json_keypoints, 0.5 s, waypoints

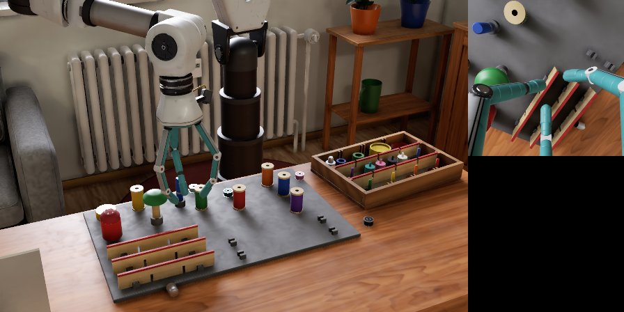R 511 -428 946, 8 0 -100, 99 -10 8, 34, tips 0 -7 200, 28 16 200, -27 16 199. Base. Camera 1405 -830 1534, -77 44 -46, 50 87 -1
{"arm": {"points": [501.0, -428.3, 1065.8, 484.1, -425.7, 944.0, 537.2, -431.2, 948.3], "thumb": [0.0, -6.5, 199.8], "index": [27.7, 15.8, 199.6], "middle": [-26.8, 15.7, 199.3]}, "base": [0.0, 0.0, 0.000]}

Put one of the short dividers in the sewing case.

{"arm": {"points": [515.4, -556.3, 1047.3, 490.3, -552.9, 927.0, 543.1, -559.6, 927.6], "thumb": [0.0, -6.5, 199.9], "index": [28.0, 16.0, 199.8], "middle": [-27.5, 16.3, 199.2]}, "base": [0.0, -0.1, 0.000]}
